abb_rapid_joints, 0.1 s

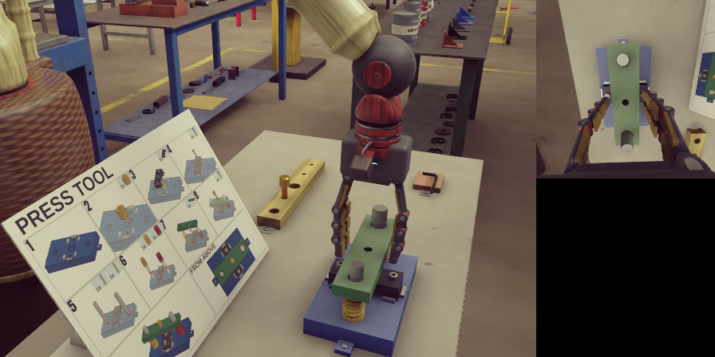R joints 3 60 3 70 0 46 -90, 777 -41 105, 0 0 -100, -100 5 0, 68. Torso joints 360. Base. Camera 867 -752 567, -30 85 -44, 94 33 -1
MoveAbsJ [3.1,60.4,3.3,70.0,-0.2,46.2,-90.0], vmax, fine, tool0;
g_MoveTo 67.5;
Set_torso [360.1];
Set_base [0.0,0.0,0.0];

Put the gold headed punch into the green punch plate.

MoveAbsJ [3.0,58.8,3.2,71.0,-0.2,46.8,-89.9], vmax, fine, tool0;
